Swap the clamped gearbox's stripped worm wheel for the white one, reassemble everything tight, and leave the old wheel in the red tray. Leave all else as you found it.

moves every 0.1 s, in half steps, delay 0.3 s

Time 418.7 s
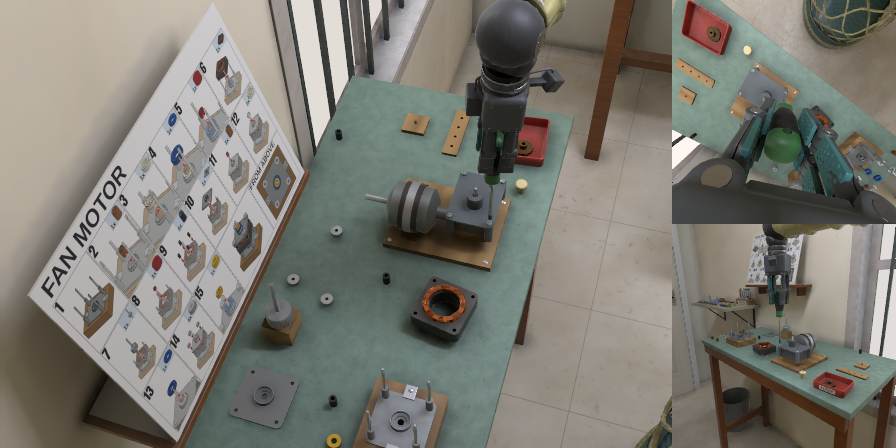C553 R532753468496600500506500400031e604706566

R498500500500398500500e502504502
R500502500500398500500e502508502
R498498500500400500500e498508500
R498498500500400500500e496510498
R498500498500400500500
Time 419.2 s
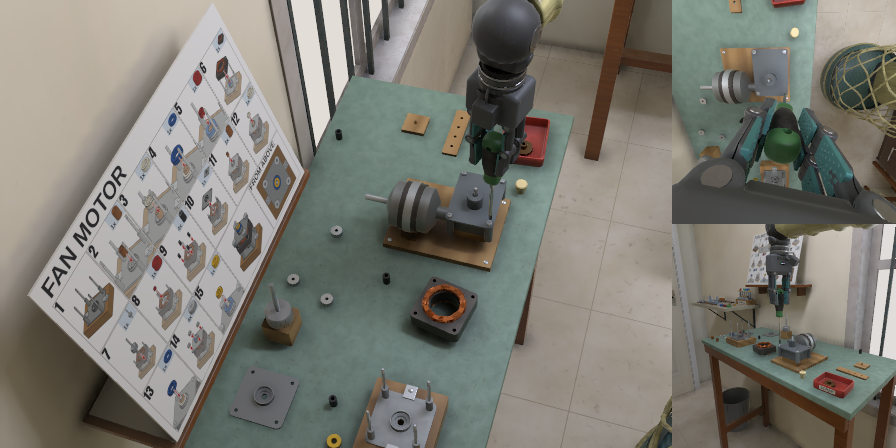C553 R532753468497600497585501447031e605707567

R498500498500400500500e494502496
R498498498500398500500e494506496
R500498498500398500500e492508494
R500498498500398500500
R500502498498400500500
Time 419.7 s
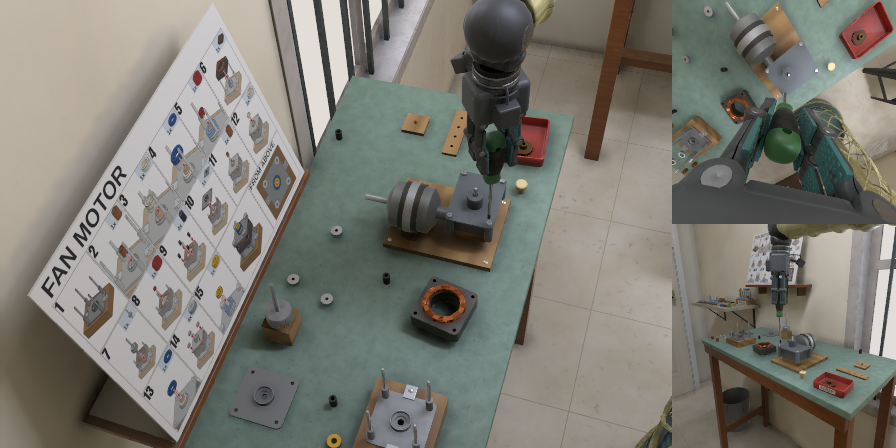C553 R532753469500600496593501537031e604709566

R498502498498400500500
R500504498500418500500
R500510498500458500500
R500510498
R500506500
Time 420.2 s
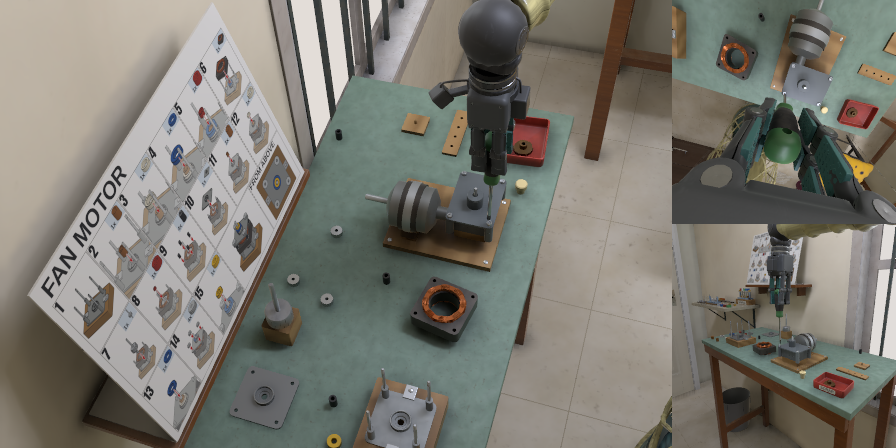C553 R531753468503600498525501597031e602708565

hold
hold
R500502500502542500500
R500502502502584500500
R500504502502602500500
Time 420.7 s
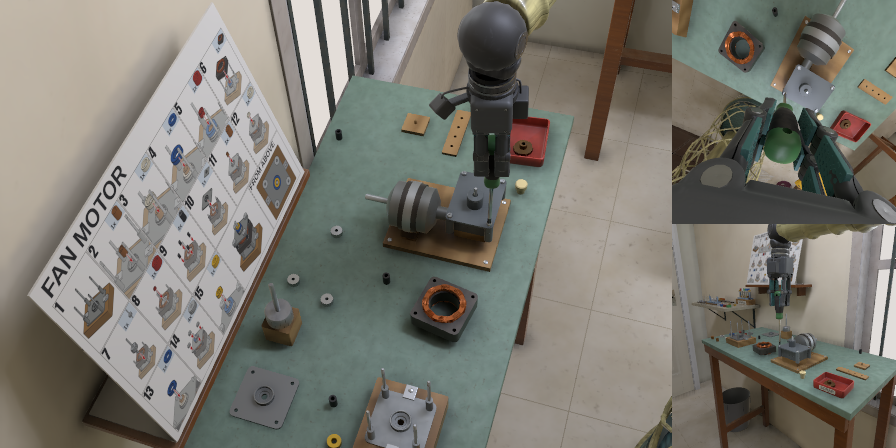C553 R531755468503600498514502599031e602708565

R502504502502602500500
R502504500502600500500
R502504500502600500500
R502504500502602500500
R500504500502602500500
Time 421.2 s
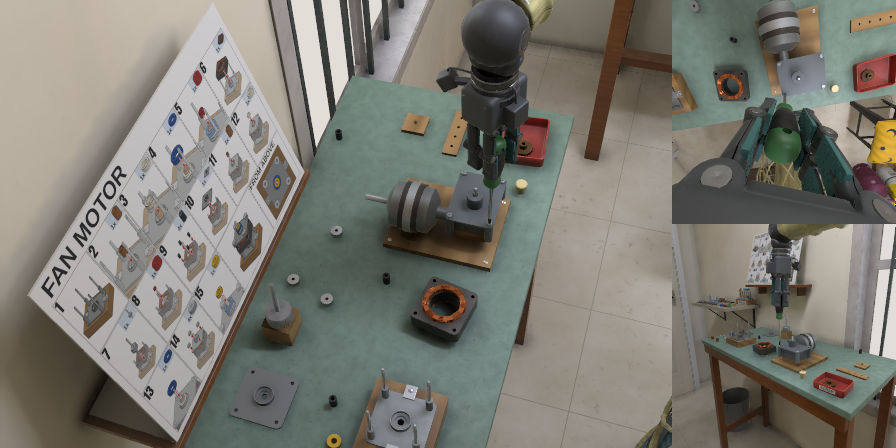C553 R532755468501600495580502560031e604703566

R500504500502600500500
R500504498502600500500e492600502
R502504498502600500500e490610505
R500502502500614500500e496570500
R500504500500614500500
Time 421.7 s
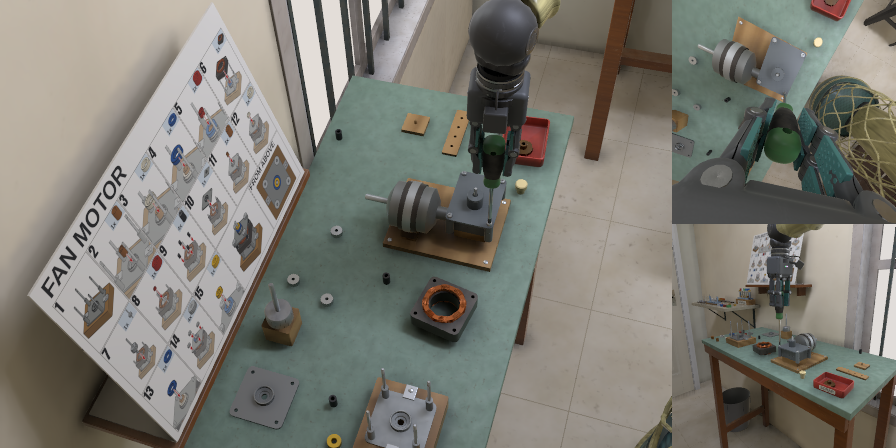C553 R532755468498600496596501472031e606695566

R502502496502604500500e494498496
R502502496502602500500
R500502498500600498500e492498494
R500502498500600500500e492502494
R500502496502600500500
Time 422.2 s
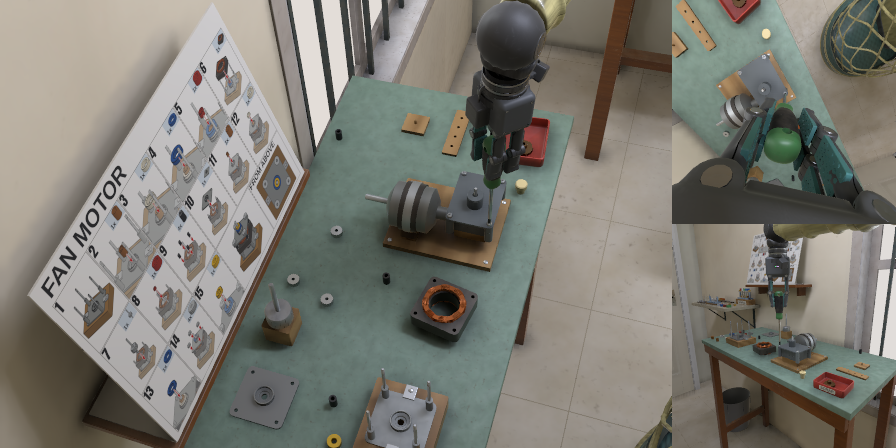C553 R533755468495600499531501405031e605708567

R498502496502602500500e490496495
R498502498502600500500
R498502500500600500500e494498496
R498502500500600500500
R498502498500600500500e494500494
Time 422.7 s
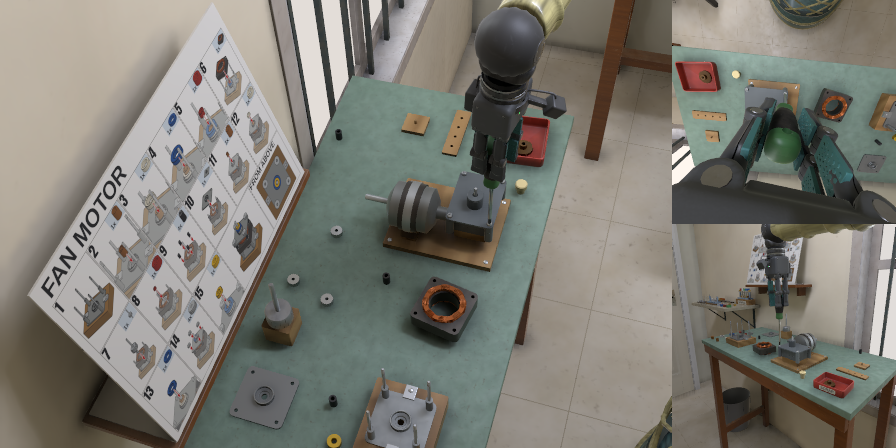C553 R532755467497600503440500420031e602707565

R498502498502604500500e494502496
R498502498502602500500e496500498
R498496500500570500500
R500488500
R502486498500470502500e502498502
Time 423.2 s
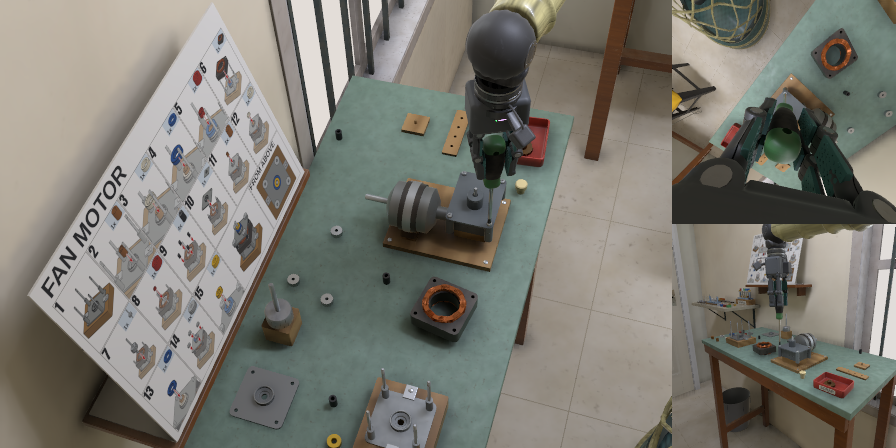C553 R532755467501600503400500503031e600706564

R502492498500424502500e504504504
R502498498500404500500e502504502
R502498500500400500500e502504500
R502498500500402500500e504504502
R502500500500400500500e506504504
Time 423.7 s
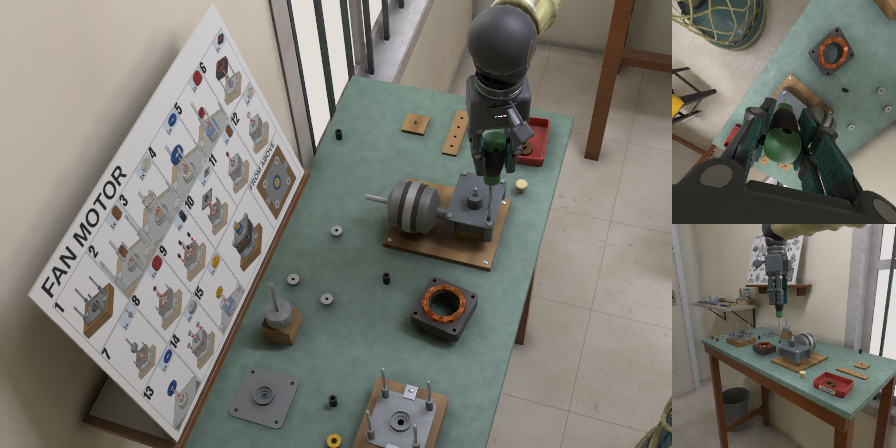C553 R532753467499600503401500487031e601705564

R500498502500400500500e506504504
R500498502500400500500e506506504
R502500500500398500500e508504506
R502500500500398500500e506506504
R500500502500400500500e506508504
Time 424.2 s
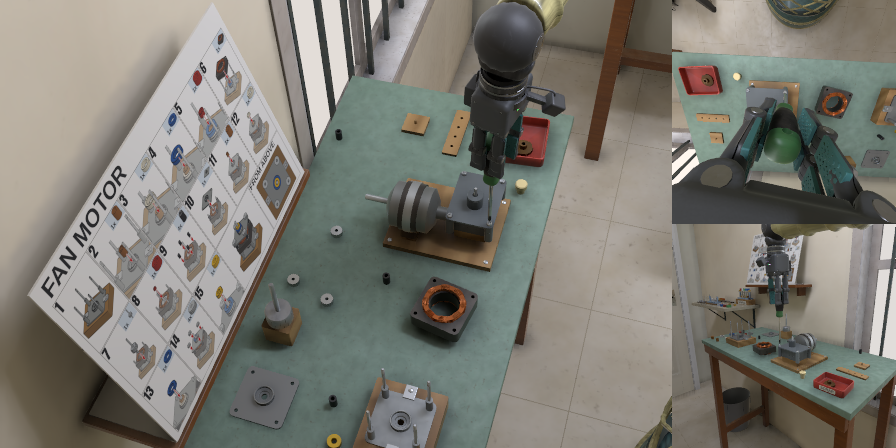C553 R532753468496600502452500412031e602706565

R500500502500400500500e508504506
R500500500500398500500e504508504
R500498500498398500500
R498498500498398500500e504502504
R498498500500398500500e498508498
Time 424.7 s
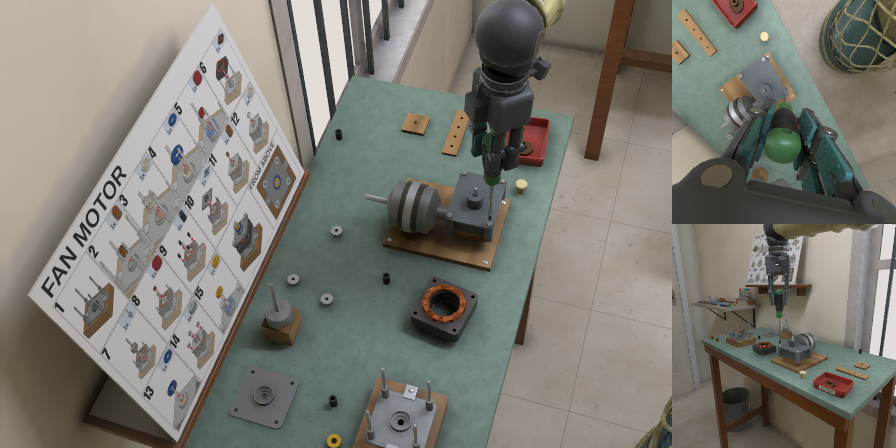C553 R532753468496600499544501410031e604708566

R498500500500400500500e498508500
R498500500500400500500
R498498500500400500500
R498498498500400502500
R500500498500400502500
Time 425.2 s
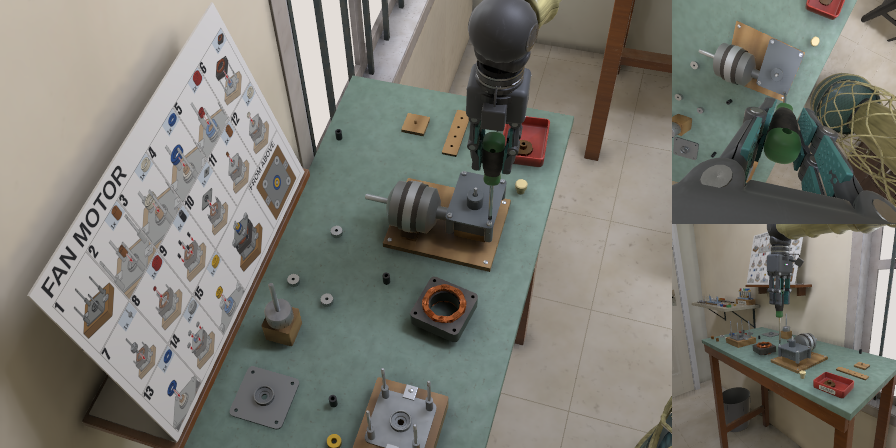C553 R532753469499600496599501484031e604710566

R500500498500398500500
R498498498500398500500
R498500498500398500500
R500502498500398500500
R500504498500422500500
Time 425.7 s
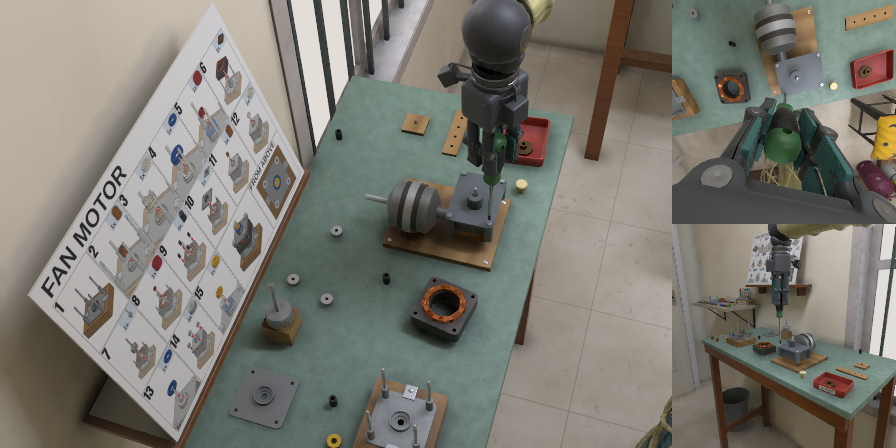C553 R532753468502600497571501571031e603706566

R500510498500462500500
R500512500
R500508500
hold
hold
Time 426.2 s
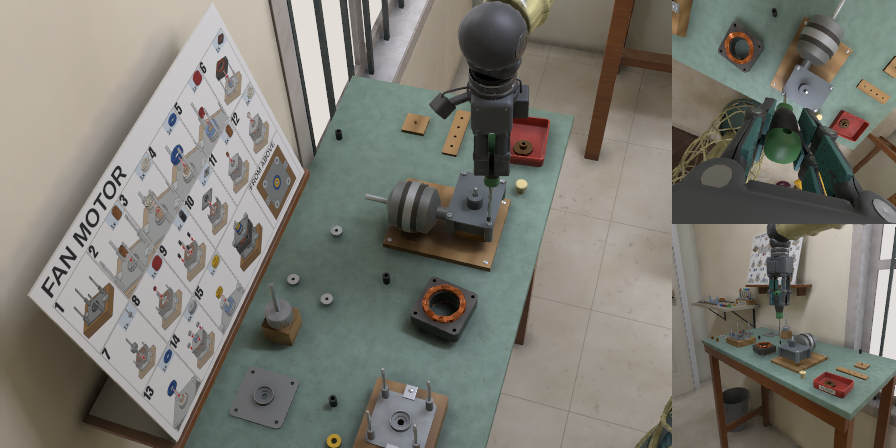C553 R531754468503600499514501599031e602703565

R500500500
R500494498498500498500
R500492498
R502496500
R502506500
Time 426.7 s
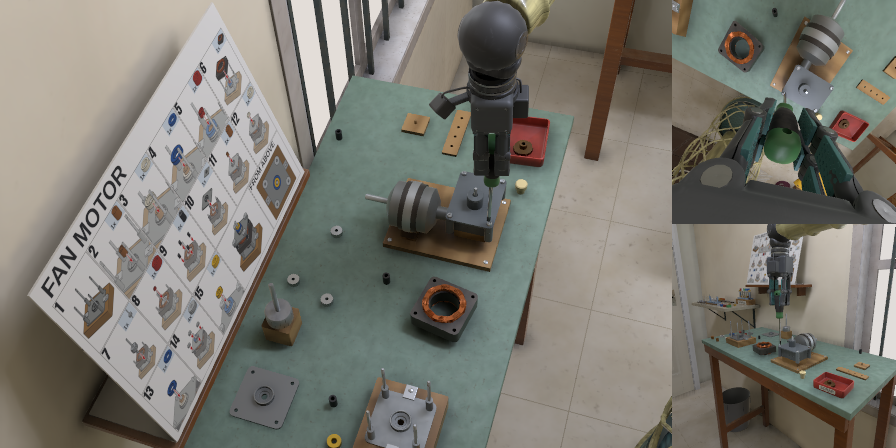C553 R531754468503600499513501599031e602703565

R500512498
R500510498
hold
hold
R500502500500542500500e502498500
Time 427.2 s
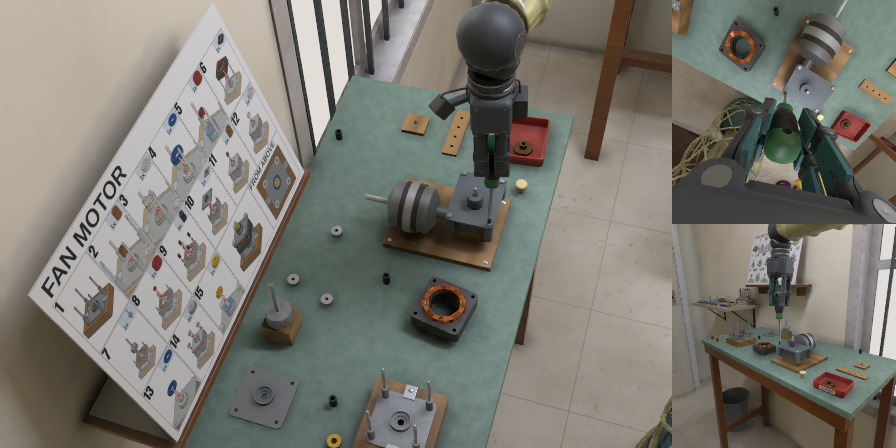C553 R531755468504600498513502599031e602703565

R500504502500586500500e508494504
R500504502500602500500e510494505
R502504502502602500500e510496507
R500504500502604500500e506496504
R500504500502604498500
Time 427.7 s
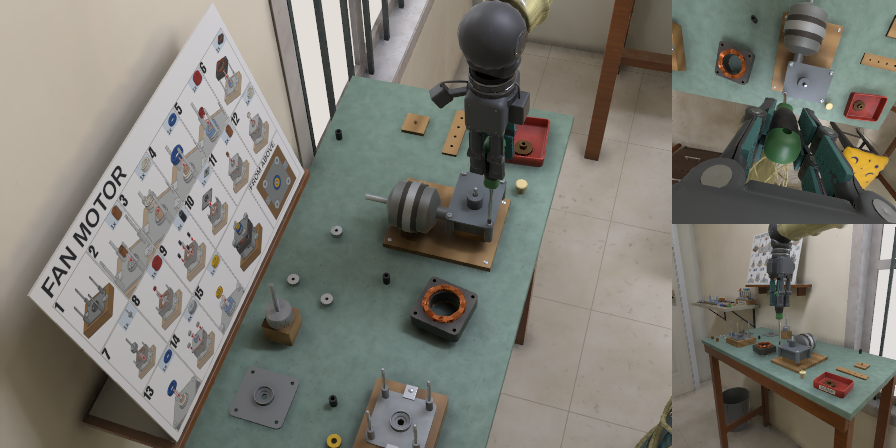C553 R532755468503600496551502586031e603702565

R502504500502602500500e506494504
R502504500502602500500
R502504500500602500500e504496502
R502504500500602500500
R502504498502602500500e500492500
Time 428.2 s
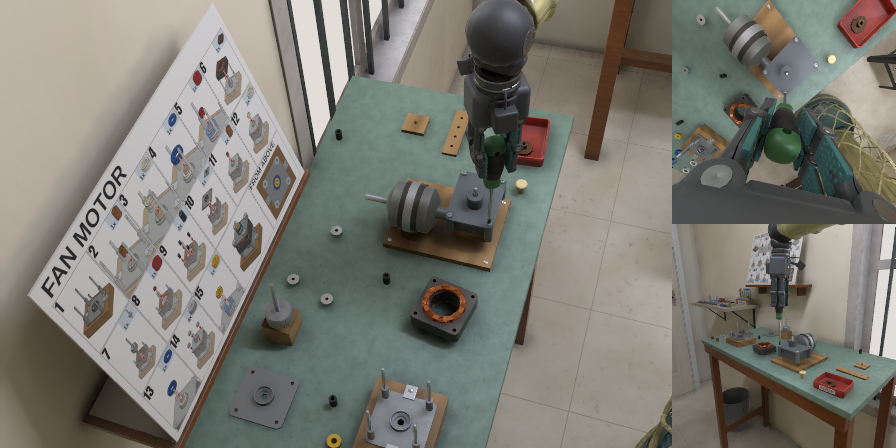C553 R532755468499600495600502508031e605700567

R500504498502604498500
R500504498500602498500e494494494
R500504498500600500500e494496494
R502504498502602500500e494494496
R500504498500602500500
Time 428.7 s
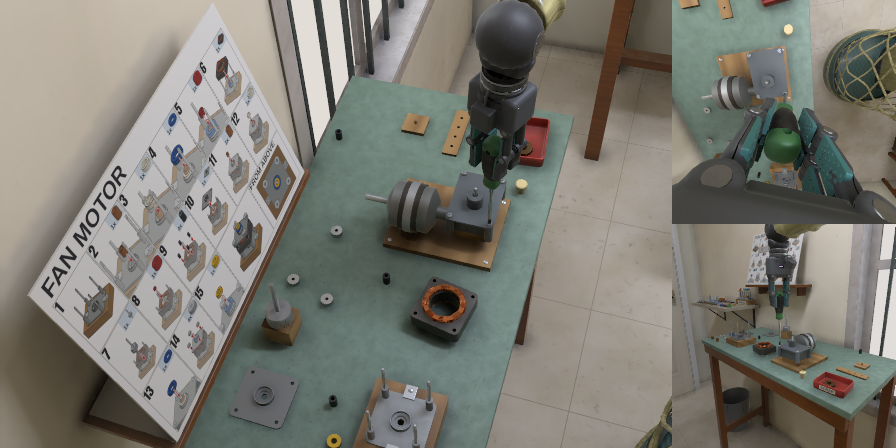C553 R532755468495600497564501423031e606697567

R500504498502604500500e490490493
R500504498502602500500
R498504498502602500500e487494491
R498504498500602500500
R498504498500602500500e489492491
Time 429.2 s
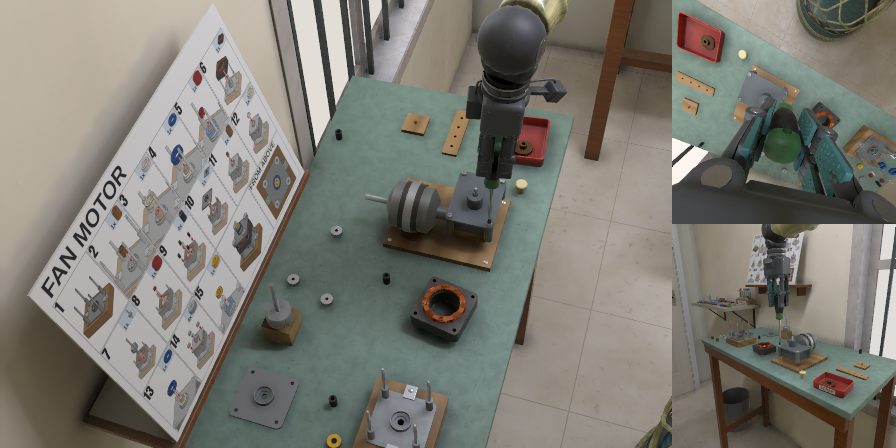C553 R533755468495600502475500403031e604695565

R498504498500602500500e492496494
R498504498502602500500e492494494
R498504500500604500500e496494496
R498502500500602500500e496492494
R498496500500572500500
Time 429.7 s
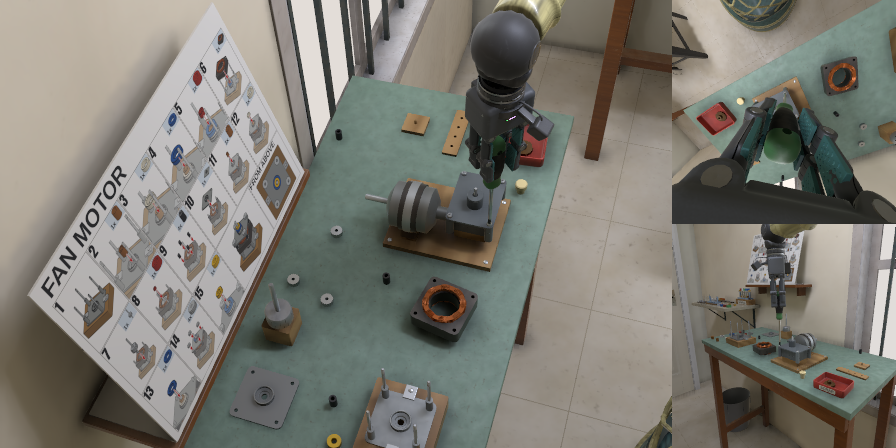C553 R532755467499600504407500464031e602693563

R500490498502526500500
R502486498502470500500e500502502
R502490498500422500500e502510504
R502498500498400500500e506508506
R502500500500400500500e504508504
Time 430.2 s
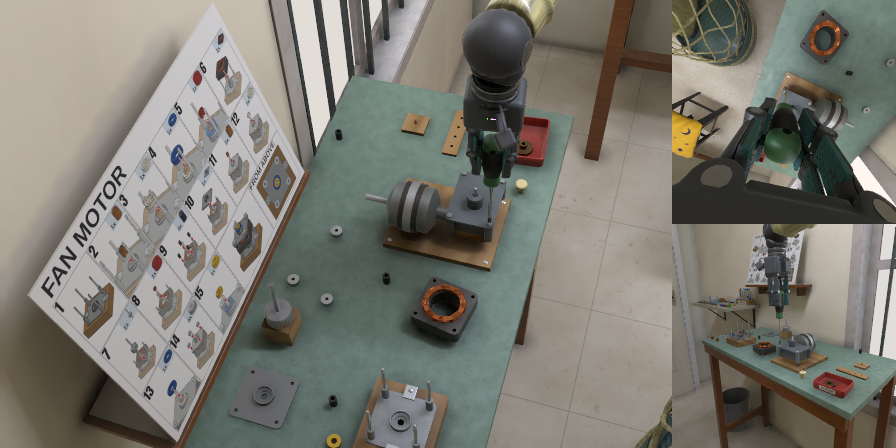C553 R532754467501600504402501520031e601690562

R502498500500400500500e504510504
R502498500500400500500
R500500500500400500500e508508508
R500500502500400500500e511518511
R500500502498398500500
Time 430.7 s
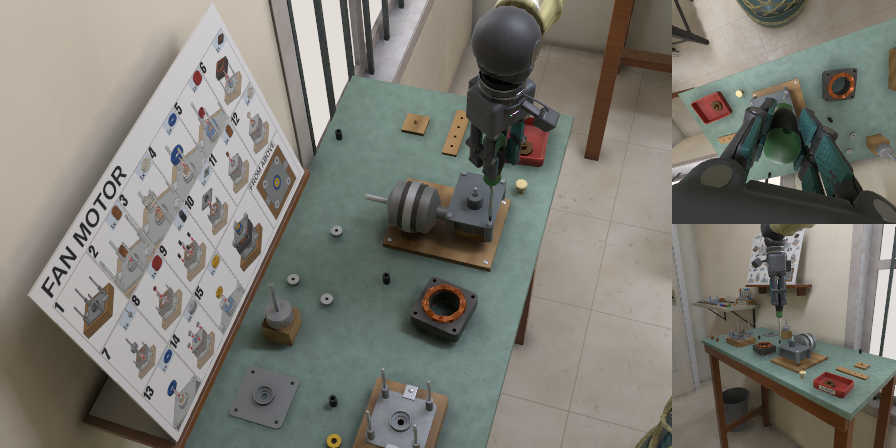C553 R532753467497600504425501434031e602693564

R502498502498400500500e513510509
R502498500500400500500e508514508
R500500500500398500500e504514504
R498500500500398500500e504510504
R498500502500400500500e504508504
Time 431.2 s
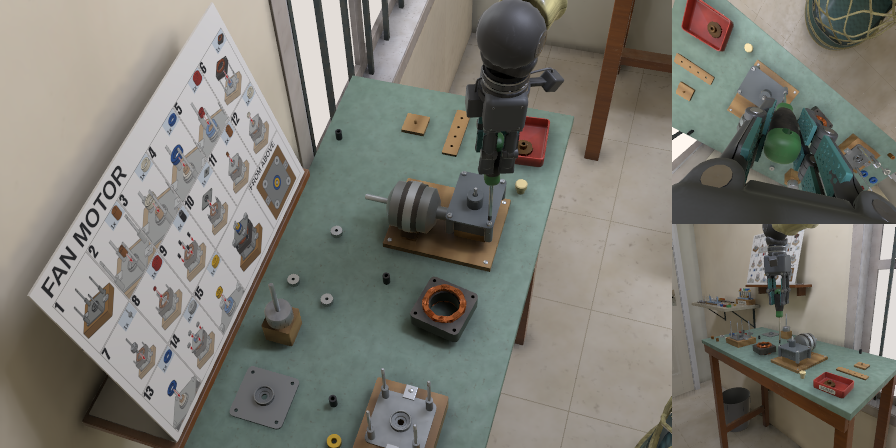C553 R533753468495600500509500400031e605695566

R500500502500400502500e504514504
R500498500500398502500
R498500500500398500500e500510502
R498498498500400500500e494514496
R498500498500400500500
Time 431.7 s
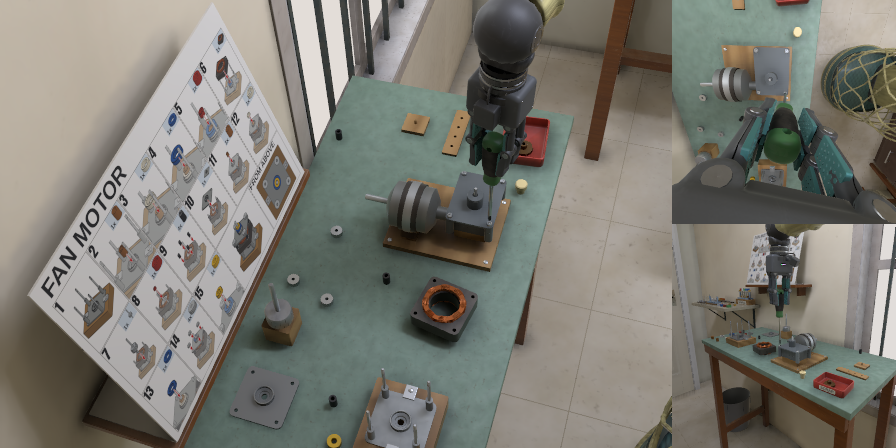C553 R532753468496600496586502450031e606699567

R498500500500400500500e492508494
R498500498500398500500
R498500498500398500500e490512495
R498498498500400500500
R500500496500398500500e490510495
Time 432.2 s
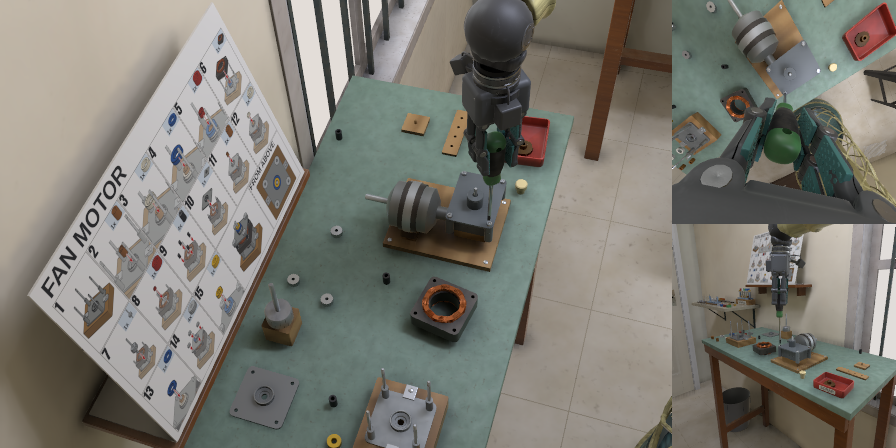C553 R532753468500600495591502541031e605701566

R500502496500398500500
R500508498500426500500e492510494
R500512500500468500500
R500510500500492500500
hold
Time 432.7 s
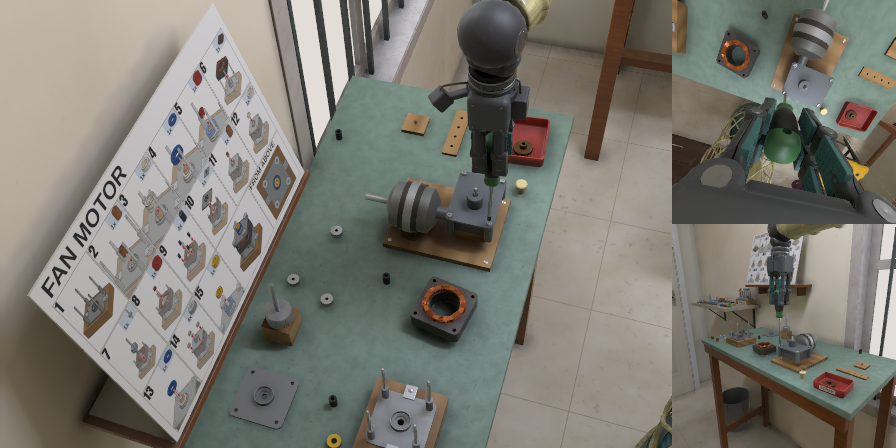C553 R531754468503600498521501598031e602703565

R500502500
hold
hold
R500502500500528500500
R500502500500568500500e506498504
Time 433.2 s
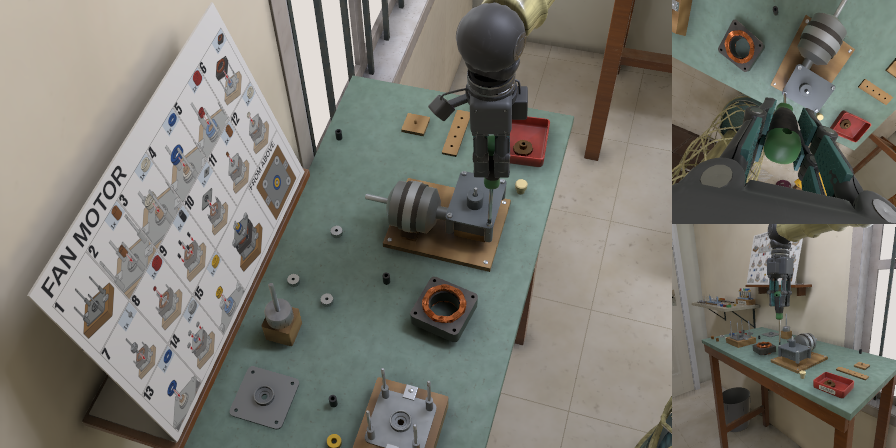C553 R531755468504600498514501599031e602704565

R502504500502594500500e506500504
R502504502502602500500
R502504502500602500500e510496505
R500504500500602500500
R502504500502602500500e506496504
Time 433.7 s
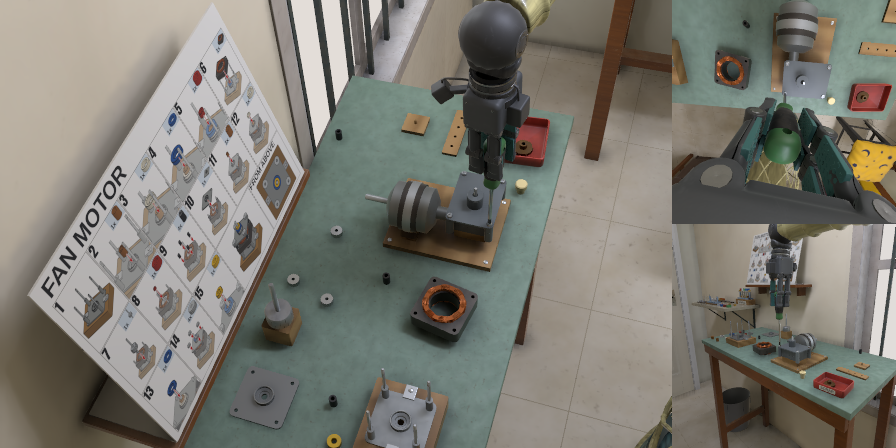C553 R532755468502600496561502579031e603704565

R502504500502602500500
R502504500500600500500e506498504
R500504500500602500500
R500504498500604500500e500492498
R500504498502604500500e498496498
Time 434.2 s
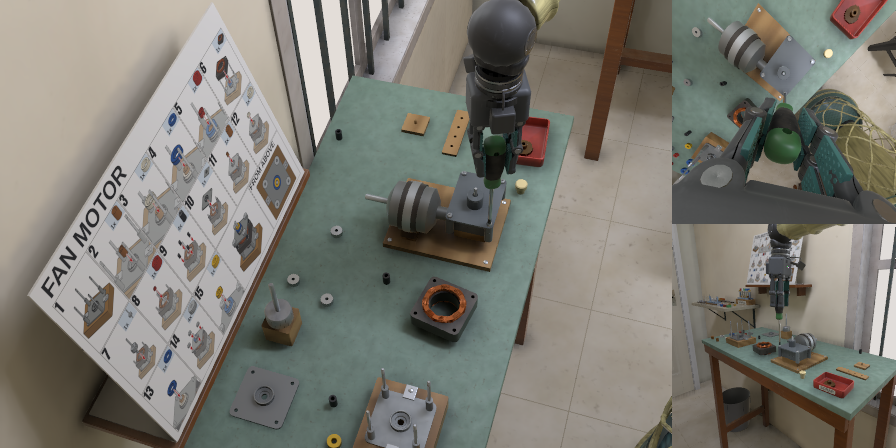C553 R532755468498600495600502497031e606701567

R502504498502602500500
R500504498500602500500e496490496
R500504498502602500500e492496494
R500504498502602500500
R500504498500602500500e492490492
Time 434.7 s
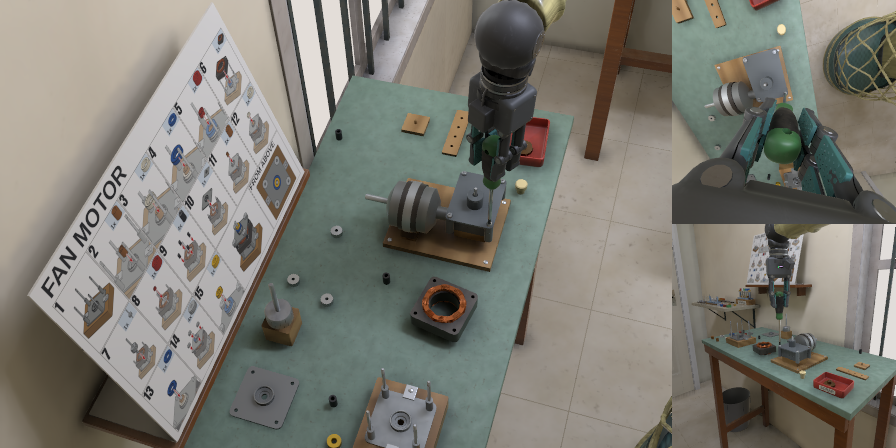C553 R532755468495600497555500416031e606699567

R500504498502602500500e487496491
R500504498502602500500
R500504498502602500500e490492493
R500504498502602500500
R498504498502602500500e487494491
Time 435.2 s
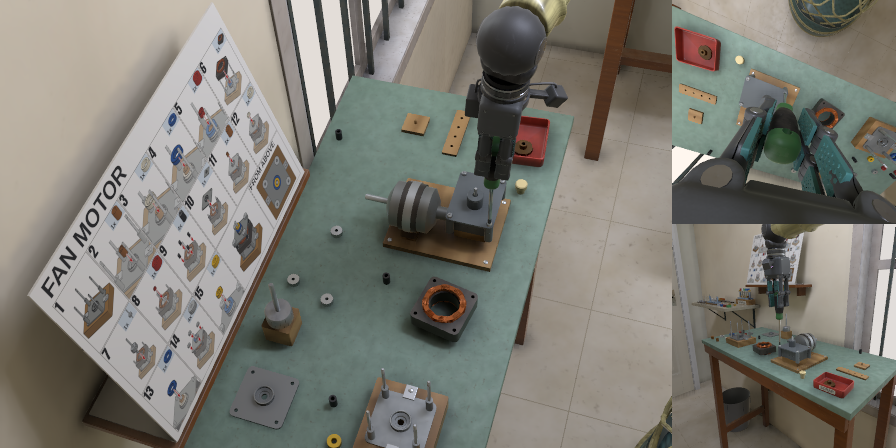C553 R532755468495600502464500407031e604697565

R498504498500602500500e492500494
R498504500500604500500
R498504500500604500500e496492496
R498500498502586500500
R498492498502546500500
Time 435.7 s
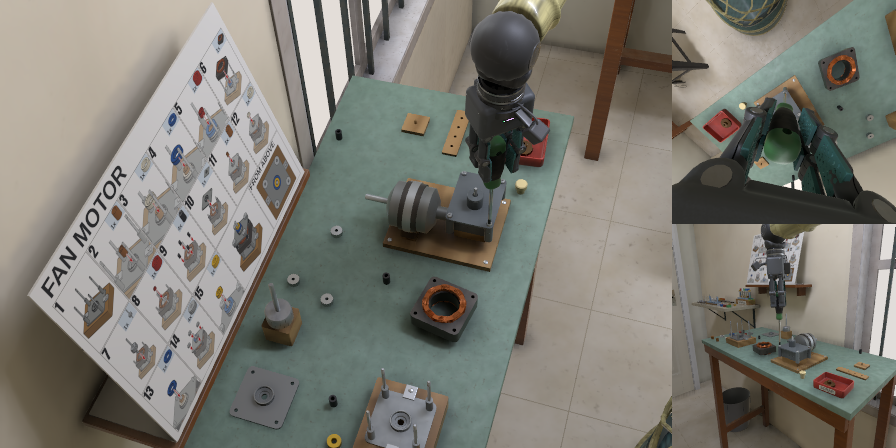C553 R532755467499600504403500475031e601695563

R500486500500494500500e500498498
R502488500500440500500e504510506
R504496500500406500500e504512506
R502498498500398500500
R502500498500398500500e508506508
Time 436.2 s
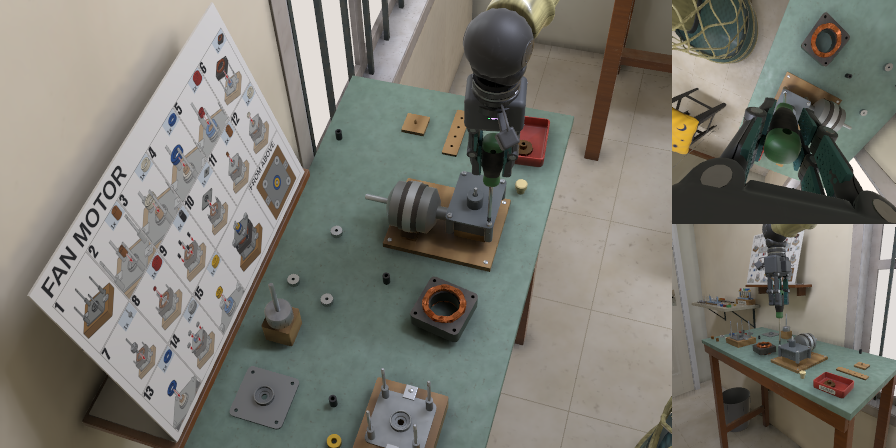C553 R532754467501600504401500512031e601692563

R502498500500400500500e508514508
R502500502500400500500
R500498502500400500500e511510509
R500498500500398500500
R502500500500398500500e511512509
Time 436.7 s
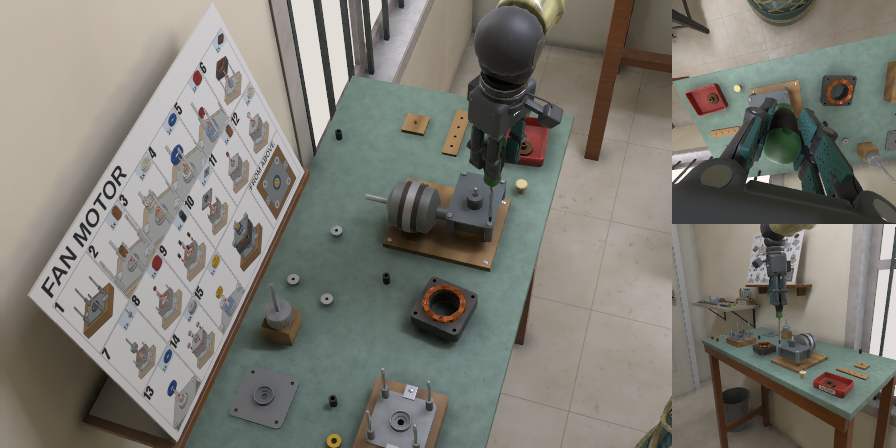C553 R532753467496600503432500426031e602695564

R500500500500400500500e508514508
R500500502500400500500e508514508
R500500502500398500500
R500498500500400500500e506510506
R500498500500400500500
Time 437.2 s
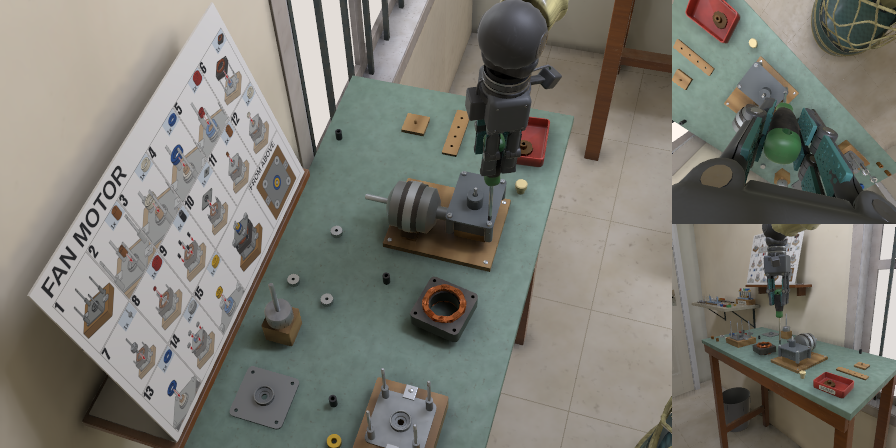C553 R532753468494600500521501402031e605697566

R498500500500400500500e500510500
R496500500500400500500e496514498
R498500500500398500500e496514498
R498498500500400500500e496508498
R498500498500400500500e494512498
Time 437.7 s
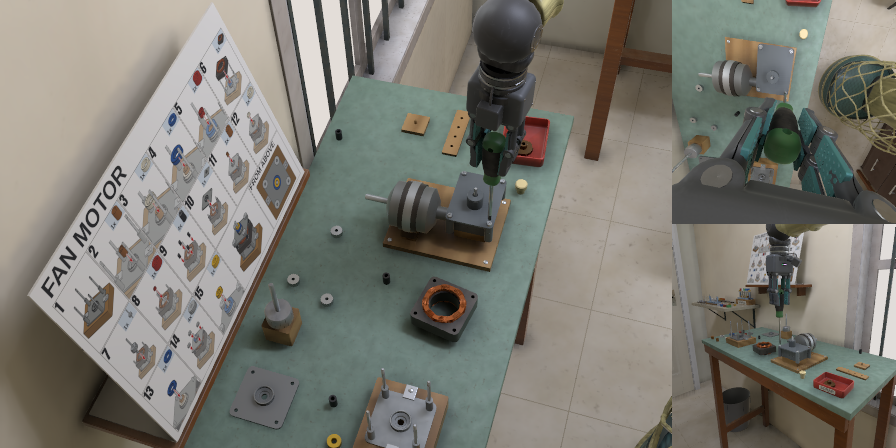C553 R532753468497600496592501460031e606700567

R498500498500400500500
R498500498500398500500e490506493
R500498498500398500500
R500500498500400500500e492510496
R498500496498398500500
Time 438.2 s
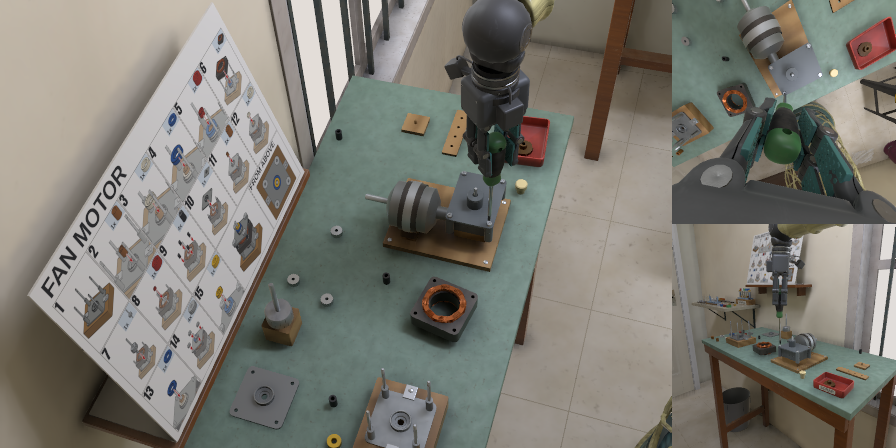C553 R532753469501600496586501551031e604702566

R500506496500412500500e490508493
R500510498500450500500
R500510500500484500500
R500504500
hold
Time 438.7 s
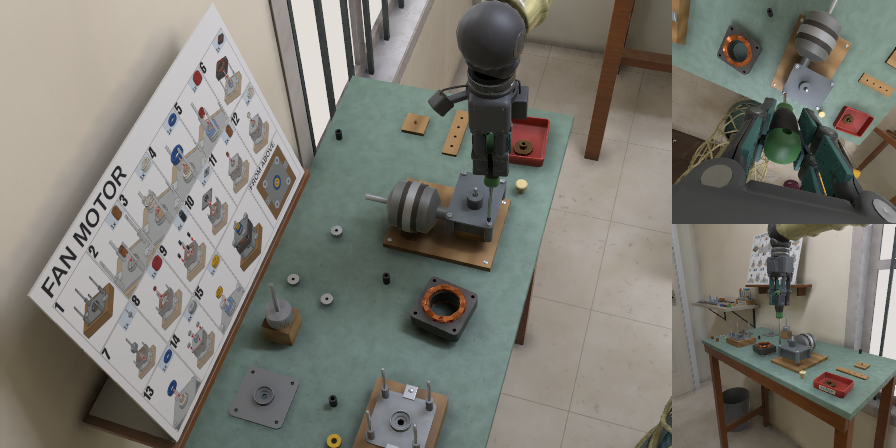C553 R531755468504600498517501599031e602704565

hold
hold
R500502502500542500500e504498502
R500504502500586500500e510498507
R500504502500602500500e510496505
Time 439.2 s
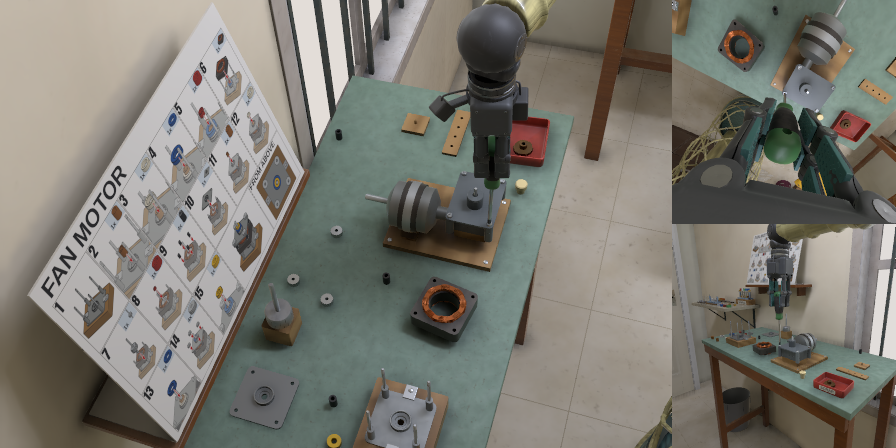C553 R531755468504600498514501599031e602705564

R500504500502602500500e508494506
R500504500502602500500e508496506
R502504500502602500500
R502504500500600500500e508492504
R502504500500600500500e506496502
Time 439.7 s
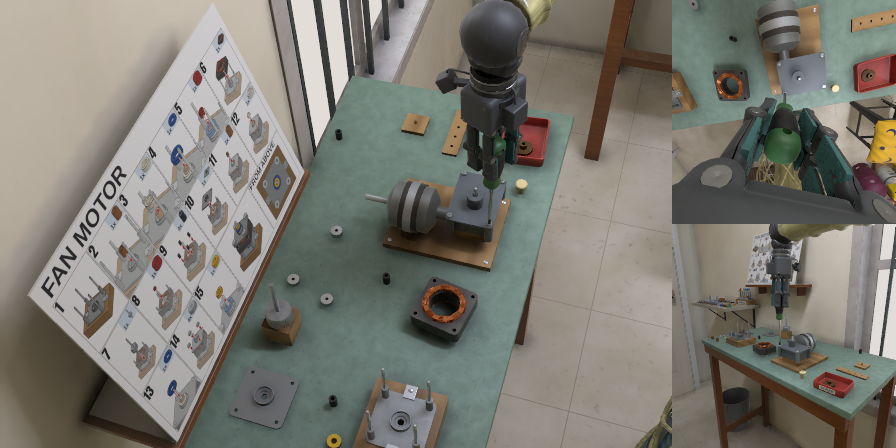C553 R532755468502600495580502560031e604704566

R502504500500602500500e506500504
R502504498502602500500
R502504498502602500500e500490500
R500504498502602500500e496496496
R500504500500602500500
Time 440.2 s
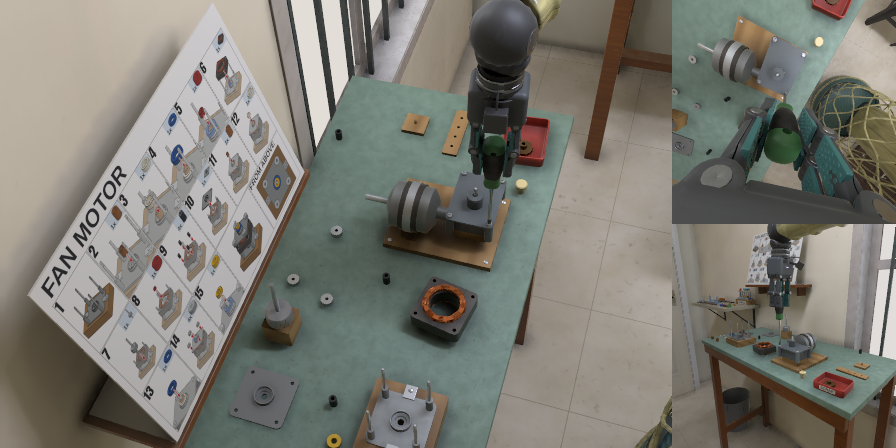C553 R532755468497600495595501470031e606702567

R500504500500602500500e496492496
R500504498502602500500
R500504498502602500500e492492494
R500504498502600500500
R500504498502600500500e487494491
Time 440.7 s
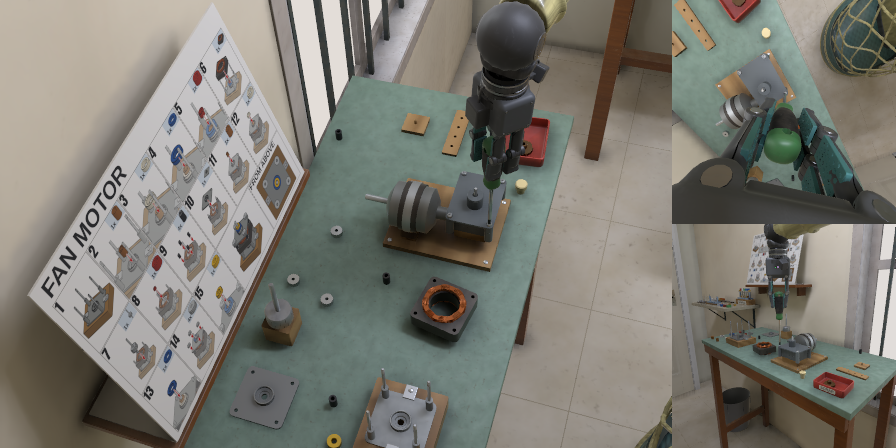C553 R532755468495600498531500405031e606699567

R500504498502602500500
R498504498502602500500e487494491
R498504498502600500500
R498504498502602500500e490494493
R498504500500602500500e492498492
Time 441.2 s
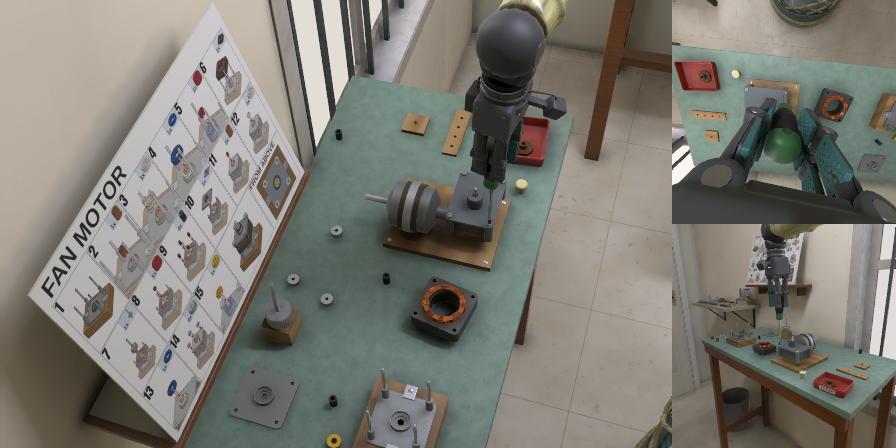C553 R532755467496600503441500420031e603696565

R498504500500602500500e494496494
R498504500502602500500e496496498
R500498498502570500500
R500490500502526500500
R500486500500470500500
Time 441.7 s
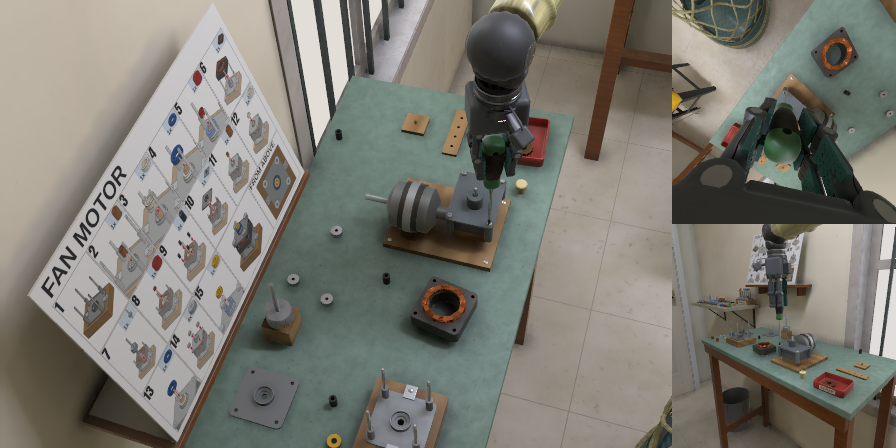C553 R532755467500600504400500502031e601694563

R502490498500424500500e504506506
R504496498500402500500e504514506
R502500500500398500500
R500500500498400500500e508506506
R502498500500400500500e508514508
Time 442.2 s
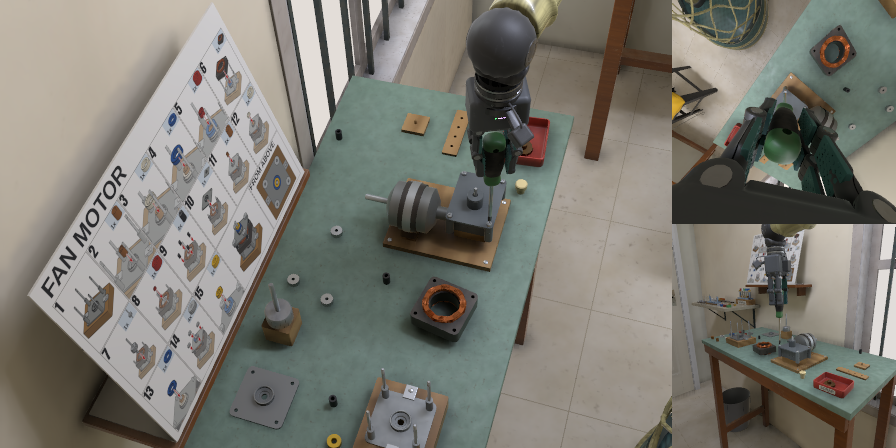C553 R532754467500600505401500486031e601693563

R502500502500398500500e508516508
R500500502500398500500e511512509
R500498500500400500500e511510509
R502498500500400500500
R502500500500402500500e506510504
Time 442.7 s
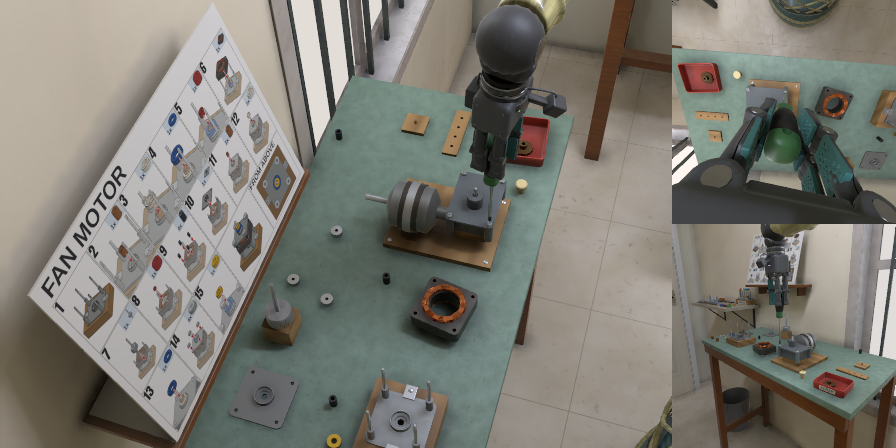C553 R532754468495600502454500411031e603696565

R500500500500402500500e504516504
R500500502500402500500
R498498502500402500500e504510504
R498498500500402500500
R498502500500402500500e502514504
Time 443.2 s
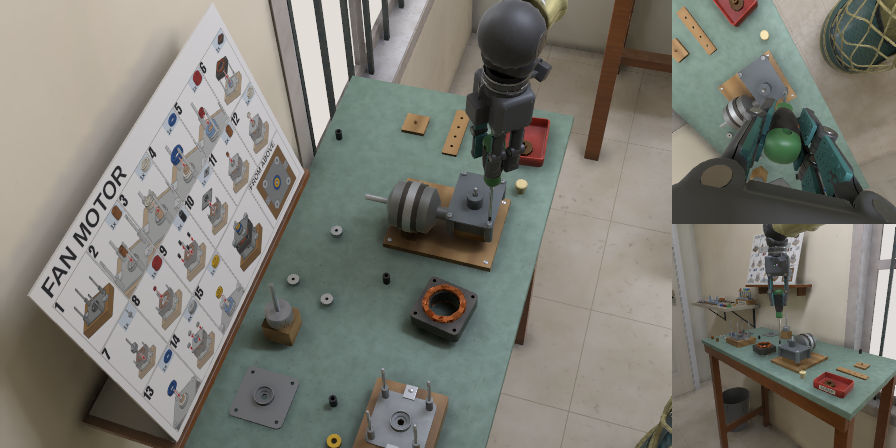C553 R532754468495600498545501410031e605699566

R498504500500402500500e498518500
R500508500500428500500
R500510500500466500500
R500508498
R500506500
